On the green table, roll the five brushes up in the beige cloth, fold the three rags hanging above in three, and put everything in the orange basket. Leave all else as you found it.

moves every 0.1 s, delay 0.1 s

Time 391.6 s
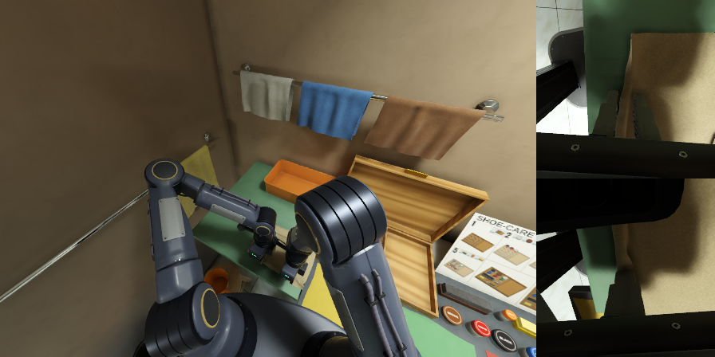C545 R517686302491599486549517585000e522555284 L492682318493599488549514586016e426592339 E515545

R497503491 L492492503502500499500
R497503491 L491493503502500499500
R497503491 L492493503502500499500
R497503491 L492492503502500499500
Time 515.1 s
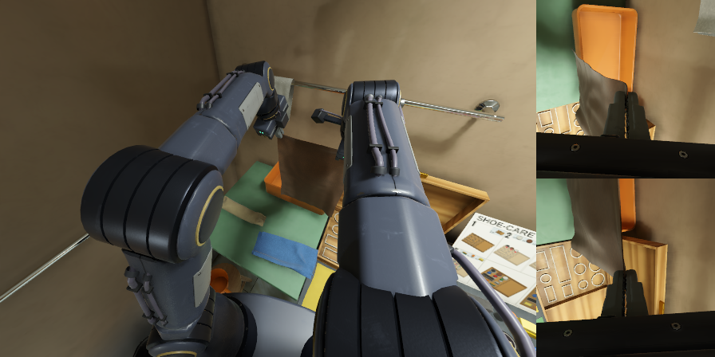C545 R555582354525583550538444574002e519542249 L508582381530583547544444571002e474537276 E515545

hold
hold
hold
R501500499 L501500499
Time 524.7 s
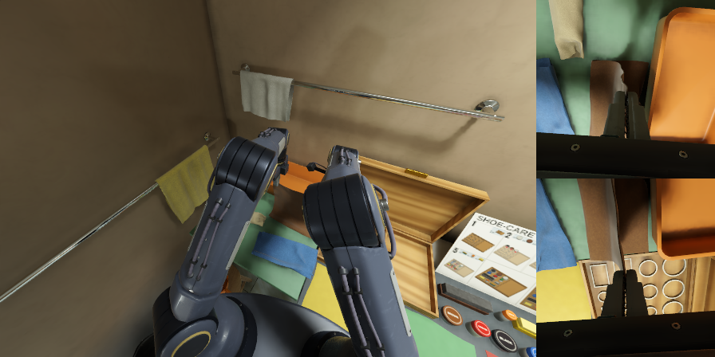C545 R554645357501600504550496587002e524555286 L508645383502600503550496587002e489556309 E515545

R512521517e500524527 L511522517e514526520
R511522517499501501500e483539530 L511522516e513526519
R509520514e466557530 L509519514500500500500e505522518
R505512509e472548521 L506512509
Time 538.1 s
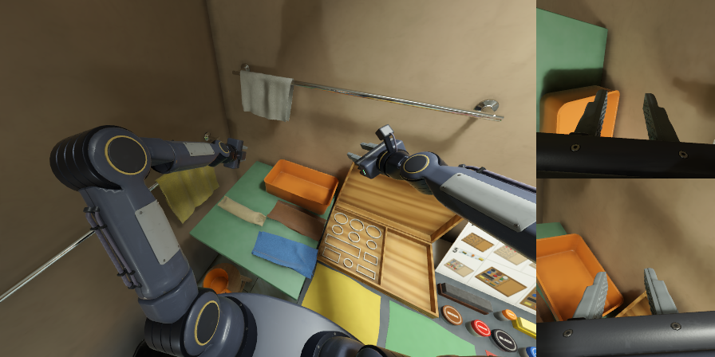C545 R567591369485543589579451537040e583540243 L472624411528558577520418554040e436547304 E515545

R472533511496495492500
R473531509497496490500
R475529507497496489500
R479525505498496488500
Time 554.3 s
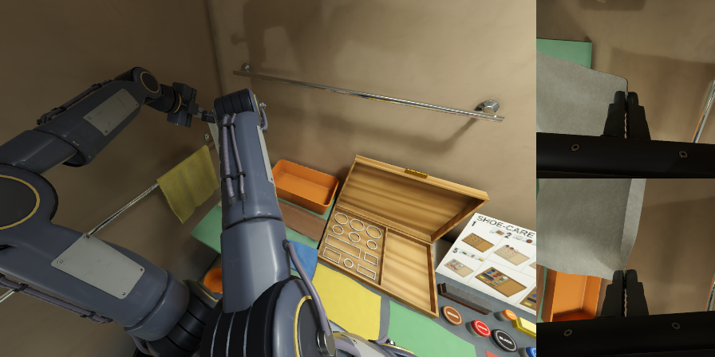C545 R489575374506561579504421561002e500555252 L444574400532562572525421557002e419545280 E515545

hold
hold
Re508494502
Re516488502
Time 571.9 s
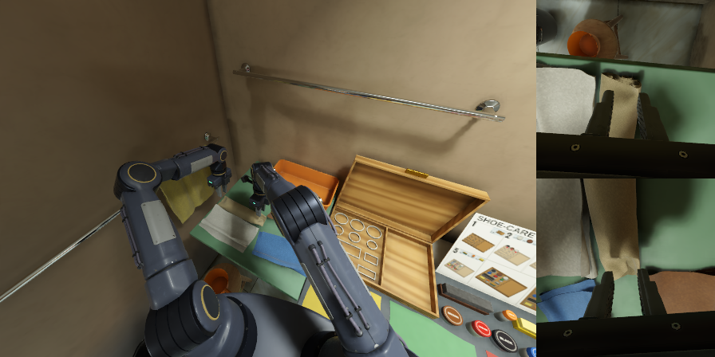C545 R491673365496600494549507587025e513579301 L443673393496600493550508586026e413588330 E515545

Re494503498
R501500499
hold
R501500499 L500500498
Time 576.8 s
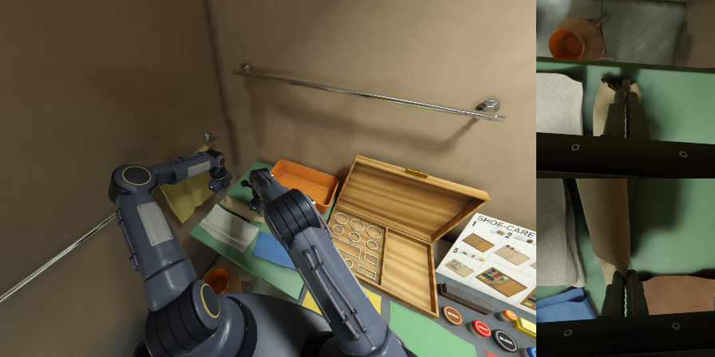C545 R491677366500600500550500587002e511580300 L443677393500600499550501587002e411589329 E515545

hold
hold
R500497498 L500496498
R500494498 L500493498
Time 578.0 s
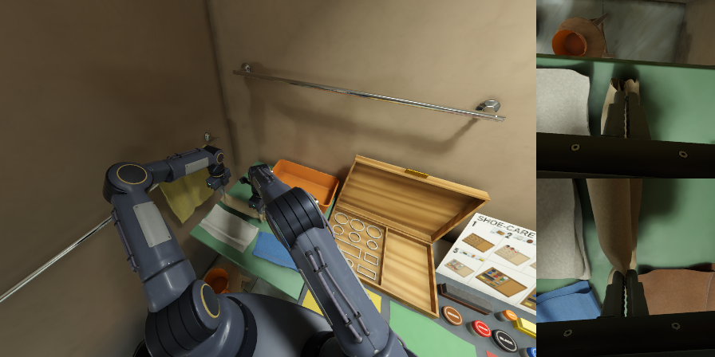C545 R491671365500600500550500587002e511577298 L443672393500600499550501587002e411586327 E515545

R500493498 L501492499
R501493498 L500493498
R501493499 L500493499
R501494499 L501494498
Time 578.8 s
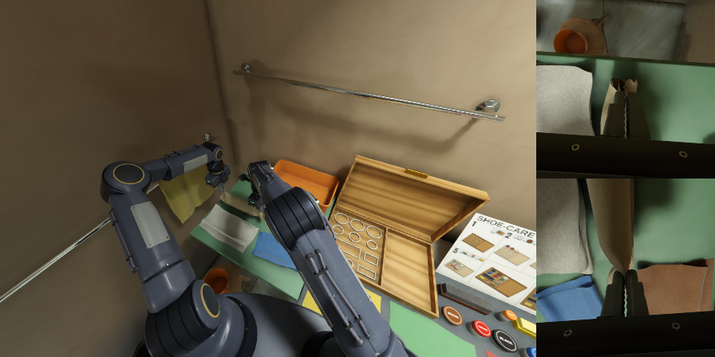C545 R491668365500600500550500587002e511575297 L443668393500600499550501587002e410584326 E515545

hold
hold
R503497498 L503497498
R506495497 L506495497
R509493496 L509493496
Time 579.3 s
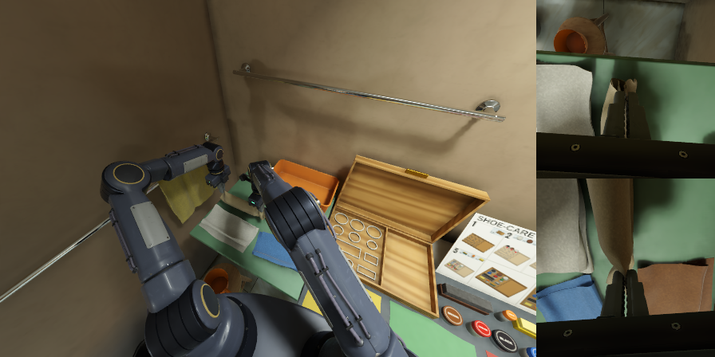C545 R492667365500600500550500587002e511575297 L444667392500600499550501587002e411584326 E515545

R511493496 L511492496
R512491496 L512491496
R514490496 L514490496501500500500
R517489495501501499500 L517489495
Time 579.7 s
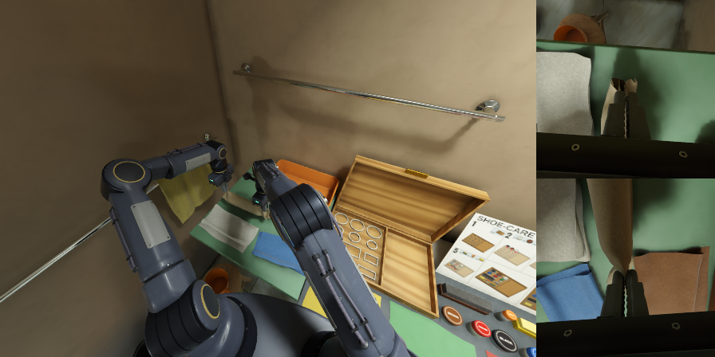C545 R496664364500600500550500587002e513572295 L448664391500600499550501587002e412582326 E515545

R519489494 L519488494501500499500
R520488493 L520487494501500499500
R522487493501500500500 L521487494
R522487493 L522487494501500500500
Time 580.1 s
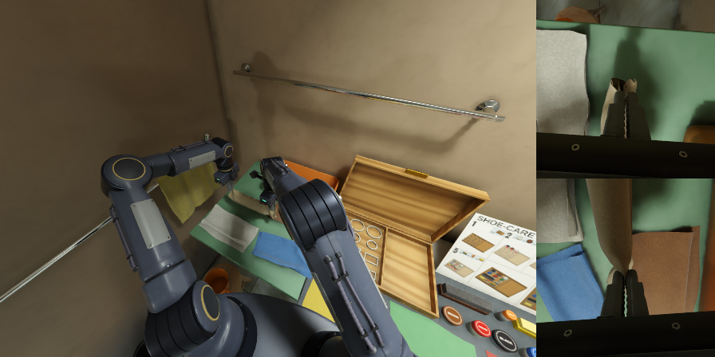C545 R504660362501600501550499586002e517566293 L456660389501600501550499587002e414579325 E515545

R522487494501500499500 L523487494e506497502
R522488495 L522487494501500499500
R522488495501499499500e507491494 L521488495
R523488496501500499500 L521488497501500499500
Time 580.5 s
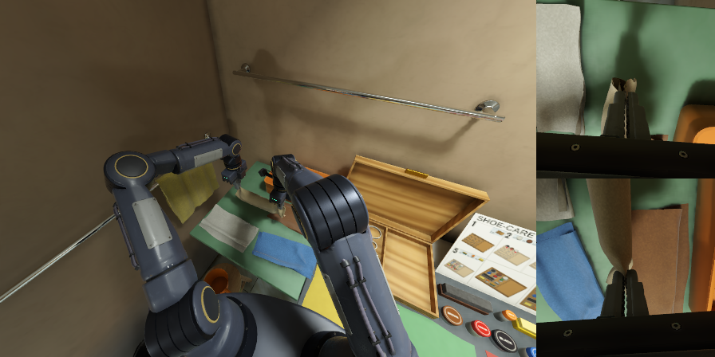C545 R513655360502600503550497586002e521560290 L465655387501600502550497587002e417577326 E515545

R522488497501500498500 L523488497502500499500
R524488498501500498500 L524488498503500499500
R524489499502500498500 L524488499502500499500
R525488500502500498500 L524489501502500499500
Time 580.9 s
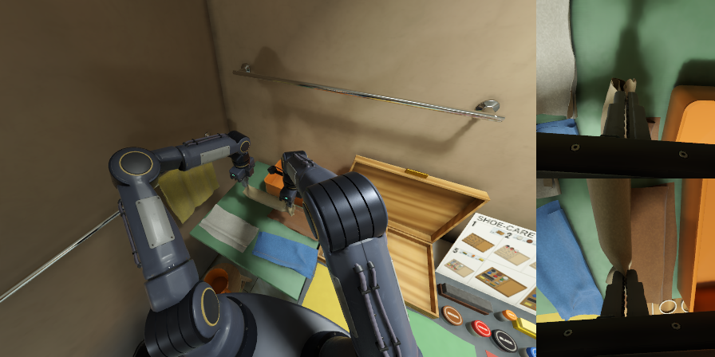C545 R522650359504600504550494587002e525556287 L474650387503600505550494587002e421574327 E515545

R525489501502500498500 L525489502502500499500
R524490503502500498500 L524490503502500499500
R523491504502500498500 L523491504502500498500
R522492506501500498500 L521492506503500498500
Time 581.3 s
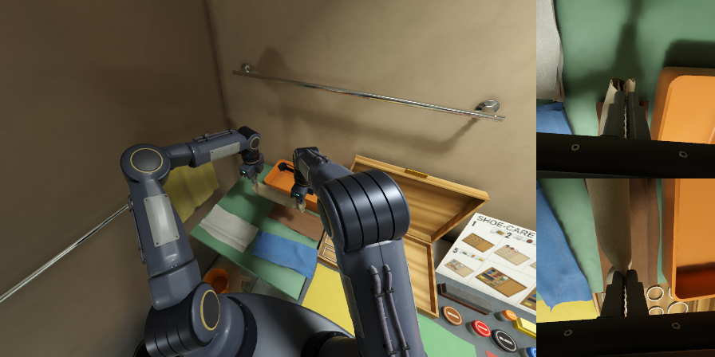C545 R532646361507600507550490586002e529553286 L485646388504600507550492586002e427574329 E515545

R520493508502500498500 L520493507503500499500
R519495510502501497500e501504506 L519494510503500499500
R519496512502501497500e500506507 L519496512503500498500
R519496515503500497500e502507510 L519496515503500498500
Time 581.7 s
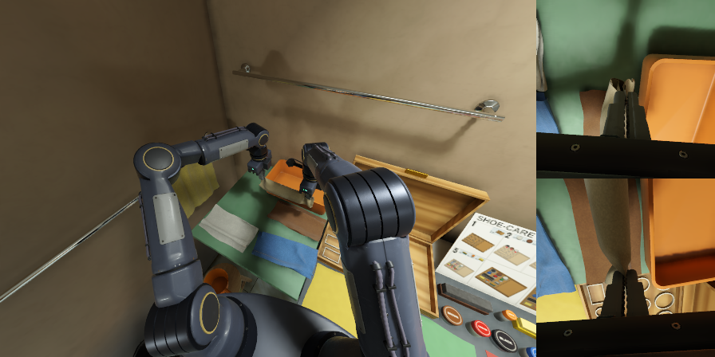C545 R541644365510599509550487586002e532553287 L493644393506599511549487586002e432574332 E515545

R520496517503500497500 L520497518504500498500
R520497519503500497500 L520497520504500498500
R519498520503500497500 L519497520504500498500
R518498519503500497500 L517497519503500498500
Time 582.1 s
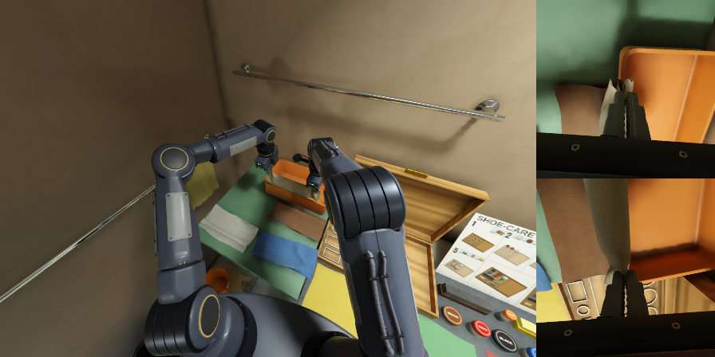C545 R549642373514598513549481585002e533556291 L501643401509598516549482585002e439578336 E515545

R515498518503500497500 L515498518503500499500e517513510
R514499518503500498500 L513500518503500499500
R513501517503500499500 L512501517503500499500
R512503517502500499500 L512502517503500498500
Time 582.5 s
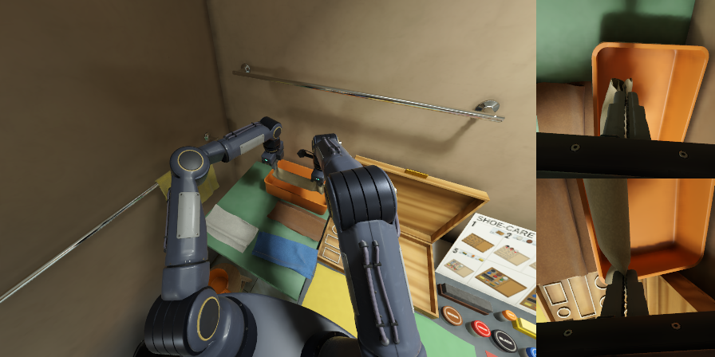C545 R555643381518597517548477584002e535560296 L507643409511598519549478584002e446583340 E515545

R512504516502500499500 L512504517503500498500
R511506515502500498500 L511506516503499499500
R510507514503500498500 L510506514503500499500
R508507511503500499500 L507506511503500499500
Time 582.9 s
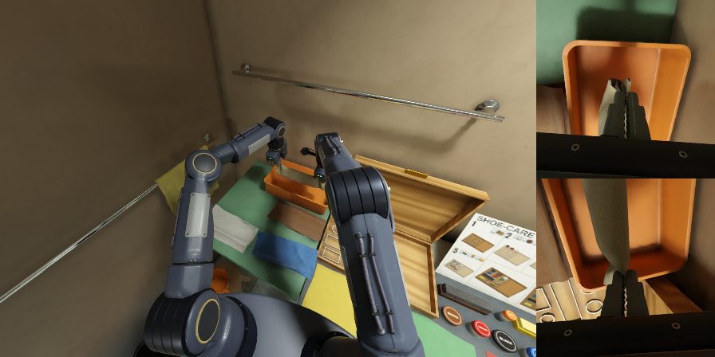C545 R559645388520596519548474584002e538565302 L512645416513597523548474584002e453587342 E515545

R506507509503500499500 L506508508502500499500
R505509506 L504509506502500499500
R503511504501500499500 L503511504502500499500
R503512503502500499500 L502511503
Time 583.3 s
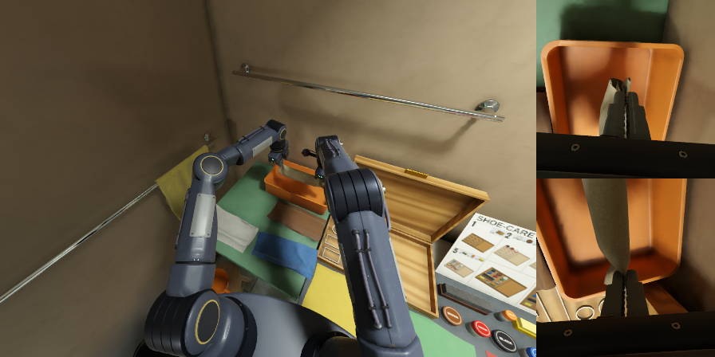C545 R562649392521595522548471583002e538569305 L514649420514596525548471583002e456591343 E515545

R503513503e497510506 L502513502501500499500
R503515502e497512507 L502515502502500499500
R502517502502500499500 L502517502
R502518501 L502518501502500499500
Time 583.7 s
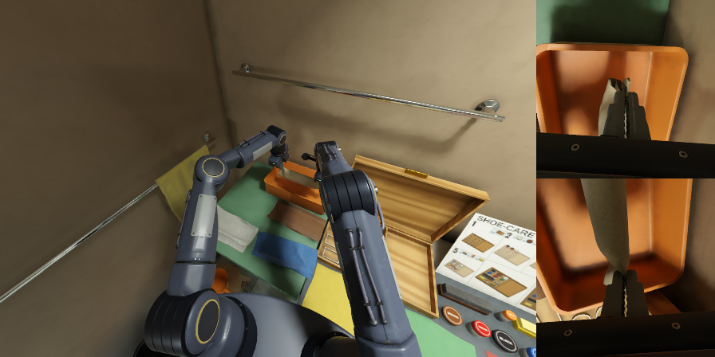C545 R563655394522595524547469582002e537572307 L515656422516595527547469582002e456594344 E515545

R501520500 L502520501
R501521500501500499500 L500521500501500499500
R501521500502500499500 L500520500
R500512499 L500512499501500500500
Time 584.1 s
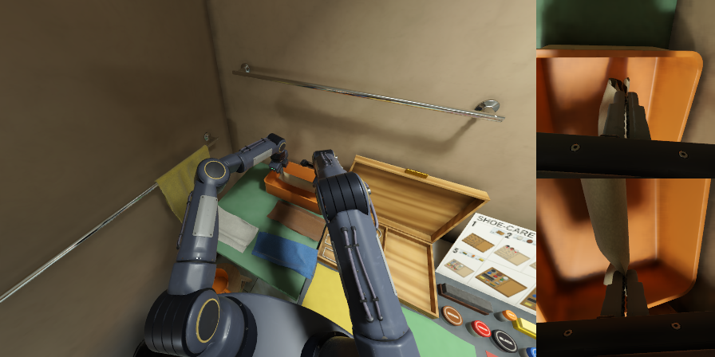C545 R563664395523594525547466582002e537576309 L515665423517594528547467582002e456597345 E515545

R500503498 L501503498501500500500
hold
hold
L500499499
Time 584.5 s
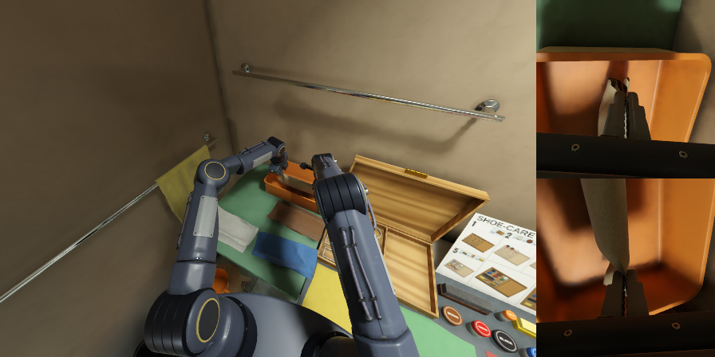C545 R563666395523594526547466581002e536577310 L515667423517594529547466582002e455599346 E515545

hold
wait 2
R501503499 L500502499
R501506500501500500500 L500505499501500499500e499508503
R500508500 L500507499
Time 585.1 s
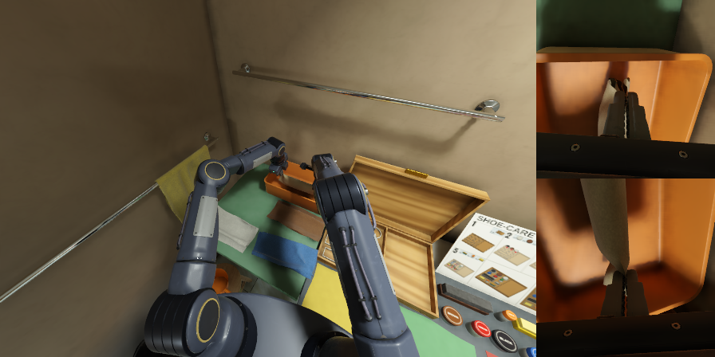C545 R563667395523594526547465581002e536577310 L515668423517594529547466582002e456599346 E515545

R500506499501500499500 L500506500502500499500
R502506500502500499500 L501506500
R503506502503500499500 L502506501502500499500
R503506504502500499500 L503506504503500499500
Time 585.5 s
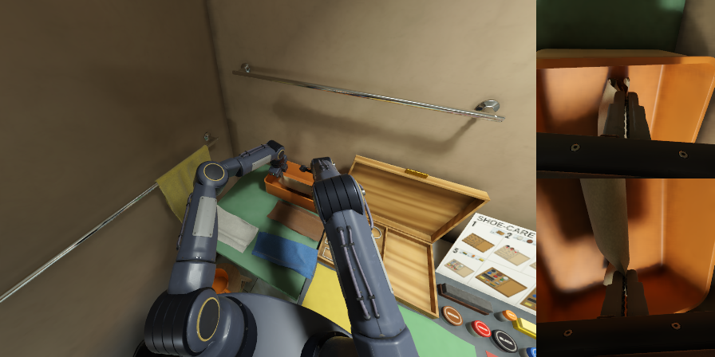C545 R564671396524593528547463581002e536579310 L516671423518593531546464581002e454601346 E515545

R504506505502500498500 L504506505503500499500
R505506507504500498500 L505506507504500498500
R506506508505500497500 L506505508505500497500
R507507509506500497500 L506506509506500497500
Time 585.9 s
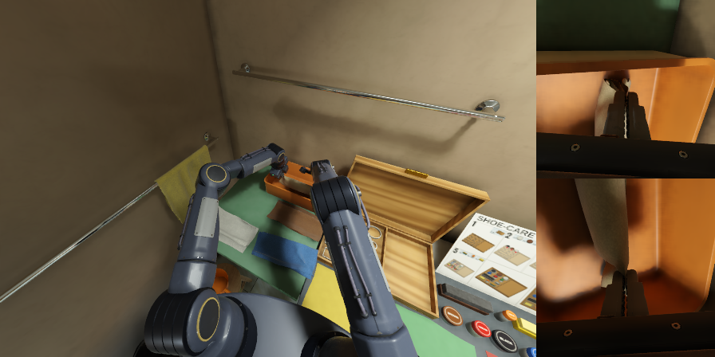C545 R565674399526591532546459579002e535582312 L517674426520591535545459579002e455603347 E515545

R507506510506500497500 L506506510506500497500
R507506510506500497500 L507506511506500497500
R506506510506500496500 L507506510505500497500
R506505510505500497500 L506506509505500497500
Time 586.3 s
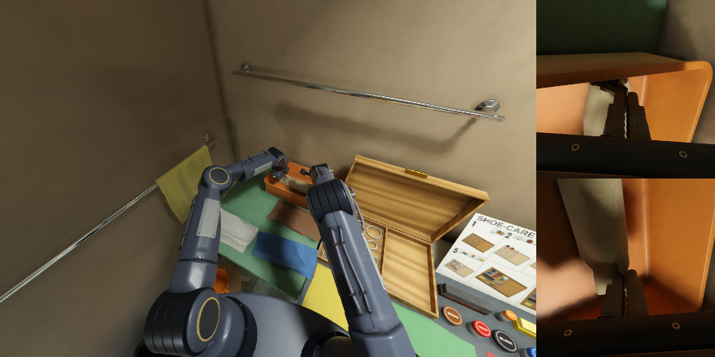C545 R568677403531587539544450575002e534586313 L520677431524587543543451575002e456606347 E515545

R505505509504500498500 L505505508505500497500
R506505508504500498500 L505505508504500498500
R506506507504500498500 L505505507504500498500
R505504507504500498500 L505504507504500498500
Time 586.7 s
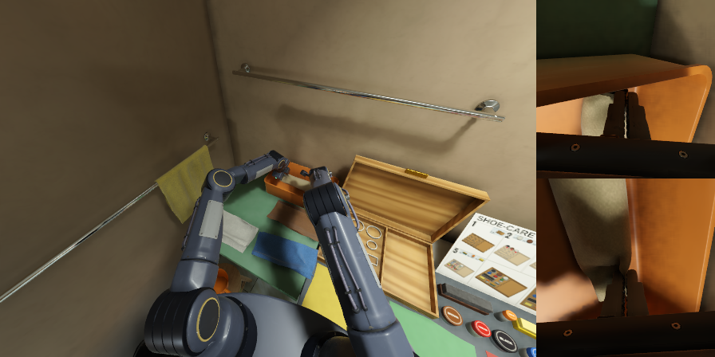C545 R570680408534583544542445572002e533591315 L522680435527584548542445572002e458610348 E515545

R505504507504500497500 L505505507504500498500
R505505507504500497500 L505504506504500498500
R505504506504500498500 L504503506504500498500
R503502503 L503502503
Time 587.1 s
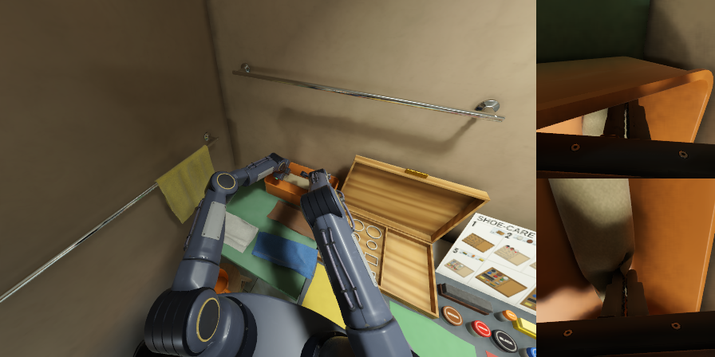C545 R572682411536579549540439569002e532595316 L524682438530580552540440569002e460613348 E515545

hold
hold
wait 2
R500500499500500500510 L500499499500500500511
hold
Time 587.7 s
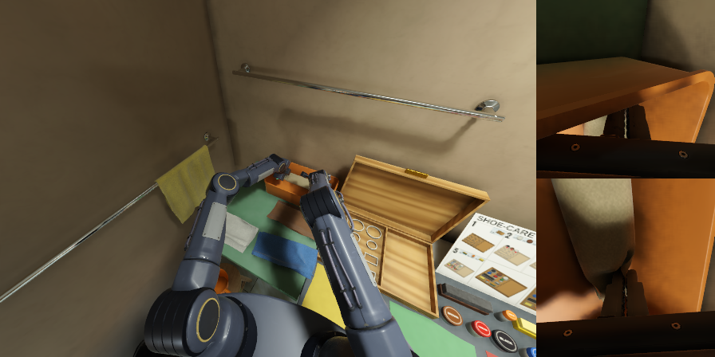C545 R573682412537579550540438568002e532596317 L525682439530579553540439569002e461614348 E515545

hold
hold
hold
hold
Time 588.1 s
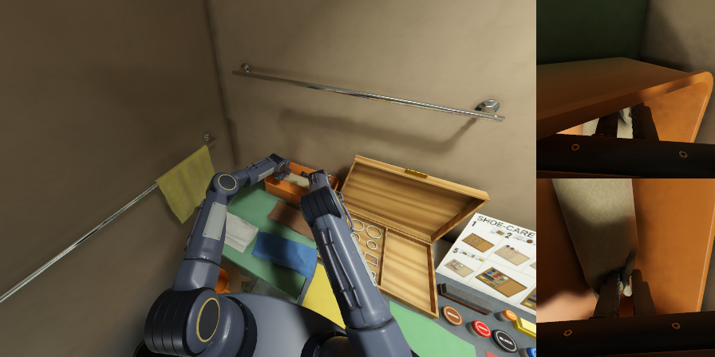C545 R573682412537579550540438568012e532596317 L525682439531579553539439569013e461614348 E515545

R501498498 L500499498
R501496498499500501500 L500497498499500501500
R500493499498500501500 L500494498498500501500
R500490499498500501500 L501490498498500501500
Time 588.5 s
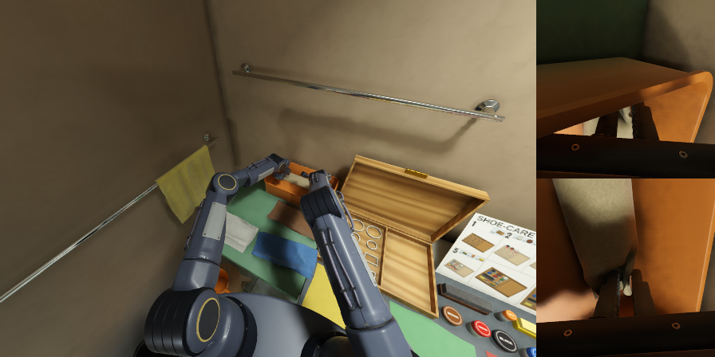C545 R573682412536579549540439569012e533596317 L525682439530580553540439569013e461614348 E515545

R499487498497500501500 L500486498498500501500
R499484497497500502500 L499483497497500502500
R499481496497500503503 L498481495496500503500
R498478493496500503500 L498478493496500503500
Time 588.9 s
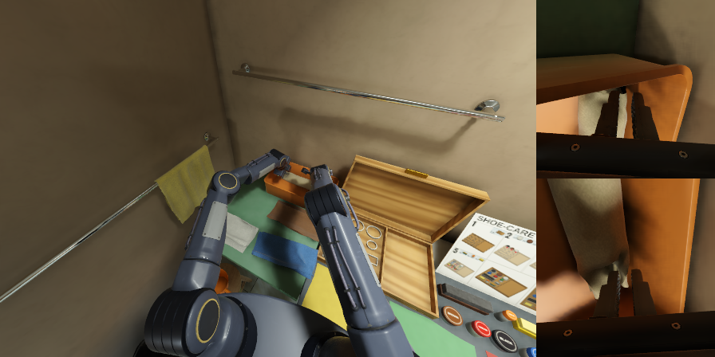C545 R572677411535582546541443571012e535593316 L524677439529582549541443571013e462612348 E515545

R495474490494500503505e504485495 L495474490494500503504
R493472486492499505500e505483493 L493471485492500504500
R490469481491499506500e508478491 L490469480491500506507
R489464475490500507500e509473488 L489464475490500506500
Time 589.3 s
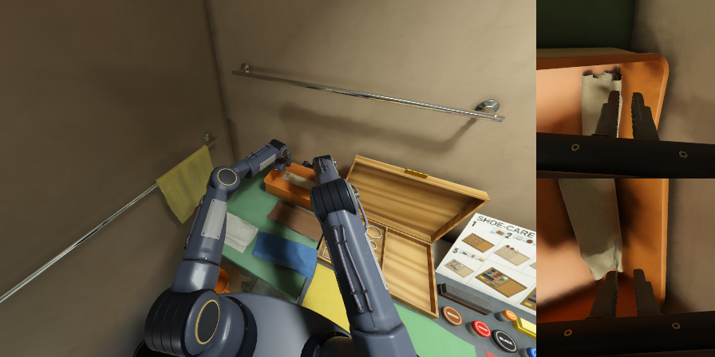C545 R570667408530587539543451576017e537585314 L522667435524587542543451576013e463606347 E515545

R490470478492500506500 L490469478492500505500
R495484488 L494484487
R499497496499500501503 L499497496498500501500
hold
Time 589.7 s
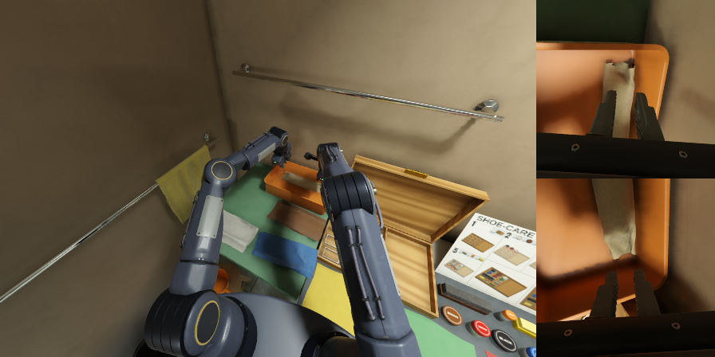C545 R567656400523593530546462580017e539576310 L519656428518593533546462580020e461597346 E515545

hold
hold
hold
hold
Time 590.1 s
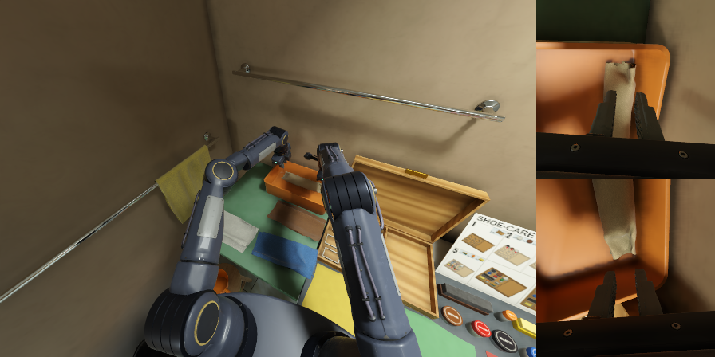C545 R567656400523593530546463580020e539576309 L519656428518593532546463581020e462598345 E515545

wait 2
R495496487499506502503 L496497485498493500503e491495500
R489494474497512504504 L491494472496485501505
R486492468497515505500 L488492466495482502500
R487494469497515505507 L489495466494482502507
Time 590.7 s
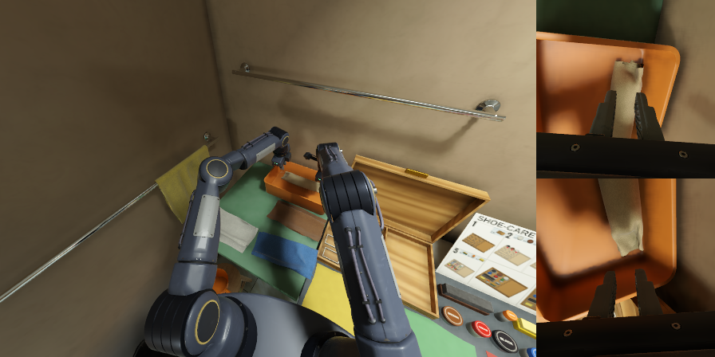C545 R564655395523594526554466577020e537572307 L517655422515594531538466586020e457594344 E515545

R488497469497515506500 L491498465493482502500
R489498469496515506500 L491498466494483502503
R488498468496515505500 L490498464494482502500
R487499467497515505504e489490488 L490498463494482501500e490487493
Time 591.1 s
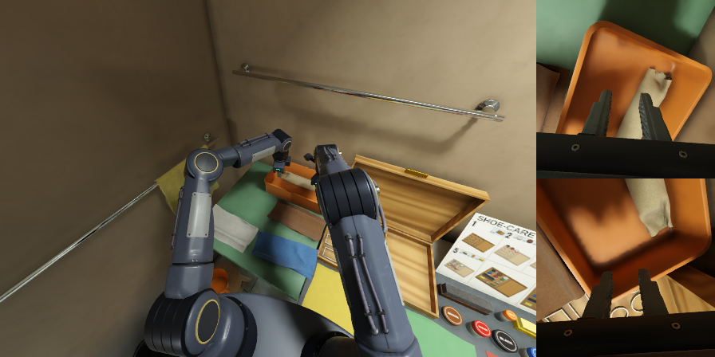C545 R559653383520597517572474564027e533566301 L513654409504597525515474595030e453585341 E515545

R487500468498515505500e488490487 L490500463495482500500
R488502468498515504500 L491502463496481499503
R489504467498515504500 L492504461496481499500
R489506466499515504503 L492506460495481499500
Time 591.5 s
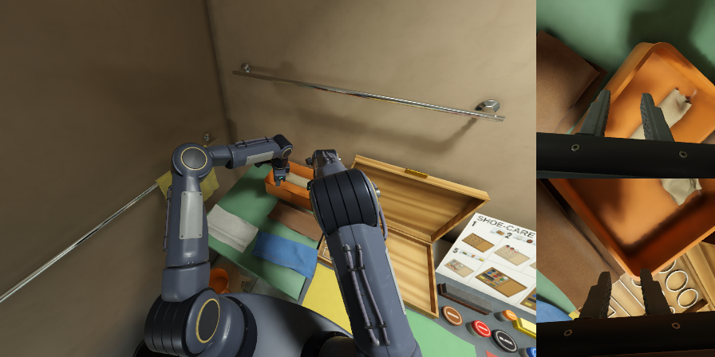C545 R554654370516598510586481547031e529561295 L509654394498598519489481598033e448578337 E515545

R489508466499515504500 L493508460496481499500
R489510467498515504500 L493509460496481499503
R490511467498515504500e490496489 L493510460496481499500e492492493
R490512467499515503503 L493511461496481499500
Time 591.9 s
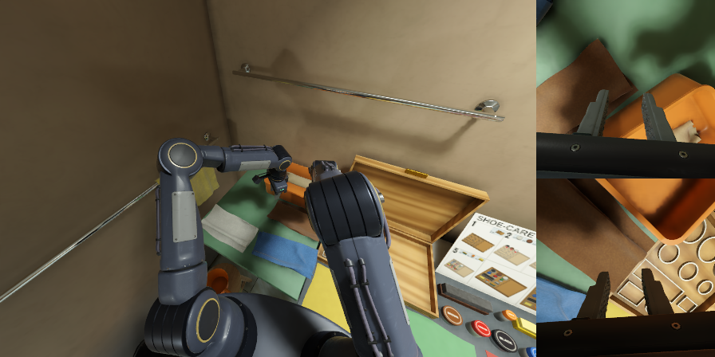C545 R549657356512599505595487527034e525557289 L505658377496599513462487592036e445571333 E515545

R489512468499515503500 L493512462496481498500
R489512469499515504500 L492512463496481498503
R489513470499514504500 L492513464497481499500
R489513472500513503500 L493513466498482499500
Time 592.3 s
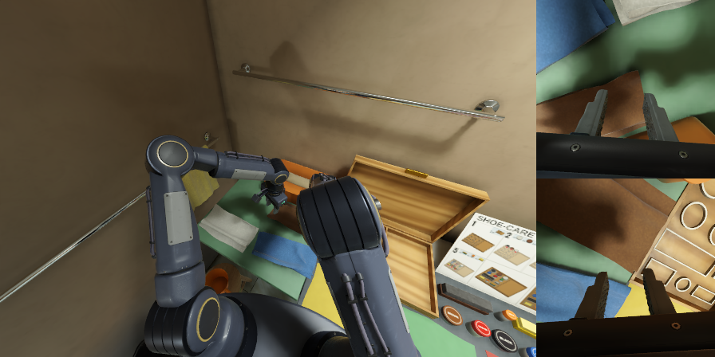C545 R545663343508600501600492506037e522555284 L502663362496600506438493578039e442567330 E515545

R489514472500513502500 L493514467498483498500
R489515473500513502503 L493515468498483498500e496497497
R490517473500513503500e492502496 L493517469499483498500
R490519474500513503504 L493518470499483498503
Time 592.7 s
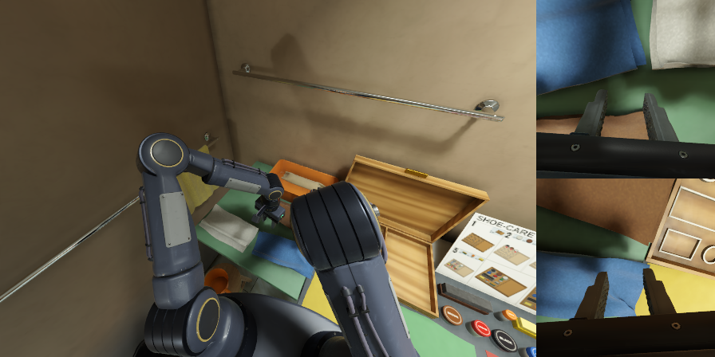C545 R540669331504600500599496486037e519554280 L499669348497600502420496559039e441565327 E515545

R490520474500513502500 L493519470499483498500
R490518477501512502500 L494518473499484498500
R494511485500508502500 L496511482499490499500
R499504494500503501500 L499504493499496500500
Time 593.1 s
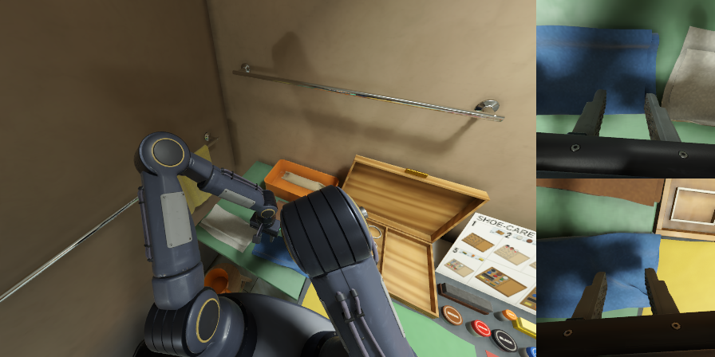C545 R535677321501600500595499468041e516555279 L496677336499600500407499538042e442563326 E515545

hold
hold
L500499499
hold
hold
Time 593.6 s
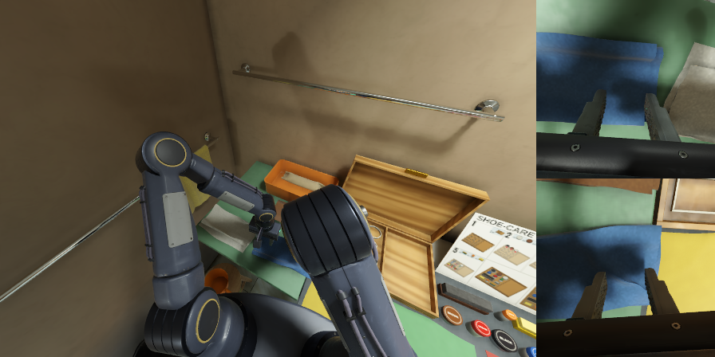C545 R535678320500600500594500465041e516555280 L495679334500600499406500535042e442563327 E515545

hold
hold
R500500499
L500500500
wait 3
R500506499 L500505498
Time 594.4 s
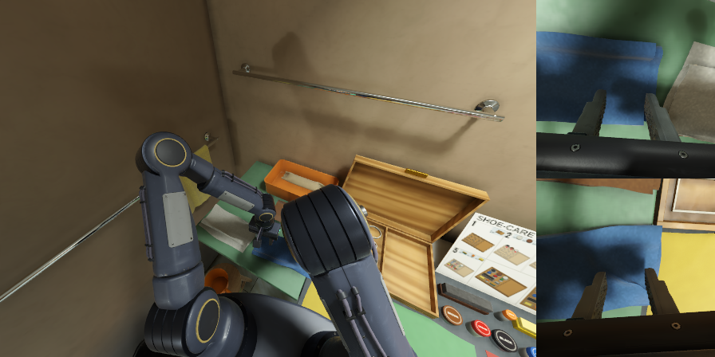C545 R535679320500600500594500465041e516555280 L495679335500600499406500535042e442564327 E515545

R500512499 L500511498
R501513499 L501513499
R501511499 L501511499
R501508498 L501508498
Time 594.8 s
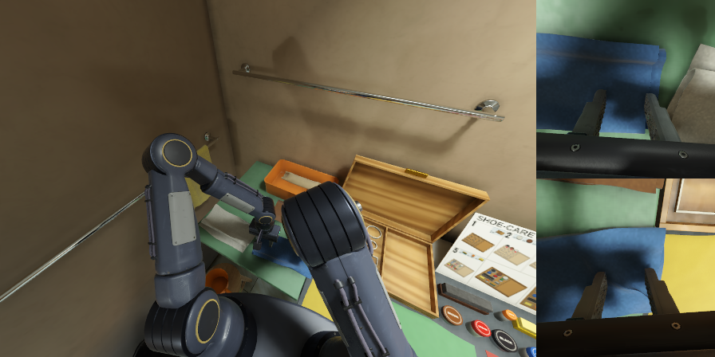C545 R535683320500600500594500465041e517557283 L495683334499600499406500535042e444566329 E515545

R500506499 L500506498
R500505499 L500505499
R500504499 L500504499
R500503499 L500503499
